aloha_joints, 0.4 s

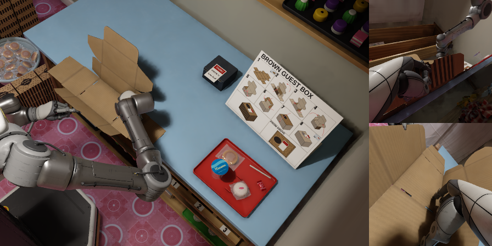R joints 42 44 -64 107 64 -47 -27, 574 -83 814, 18 1 -98, 5 100 1, 74, tips 9 -11 133, 16 113 134, 6 47 80, -11 43 71. L joints -27 16 -15 114 129 -31 -119, 387 78 794, 68 -56 -47, -37 29 -88, 0, tips 27 -85 102, 30 -116 132, 5 -44 70, -10 -41 64. Torso joints 772. Base. Camera 14 -765 2213, 42 29 -86, 67 -73 8
[-0.480, 0.280, -0.262, 1.982, 2.247, -0.540, -2.070, 0.00, 0.027, -0.085, 0.102, 0.030, -0.116, 0.132, 0.005, -0.044, 0.070, -0.010, -0.041, 0.064, 0.740, 0.776, -1.113, 1.871, 1.117, -0.814, -0.474, 0.72, 0.009, -0.011, 0.133, 0.016, 0.113, 0.134, 0.006, 0.047, 0.080, -0.011, 0.043, 0.071, 0.772, 0.000, 0.000, 0.000]

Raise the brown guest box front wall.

[-0.311, 0.626, -0.553, 2.187, 2.143, -0.014, -1.791, 0.00, 0.028, -0.086, 0.101, 0.031, -0.122, 0.130, 0.005, -0.043, 0.069, -0.010, -0.041, 0.064, 0.735, 0.774, -1.116, 1.860, 1.129, -0.804, -0.489, 0.58, 0.010, -0.006, 0.134, 0.018, 0.115, 0.134, 0.007, 0.047, 0.081, -0.010, 0.043, 0.072, 0.771, 0.000, 0.000, 0.000]
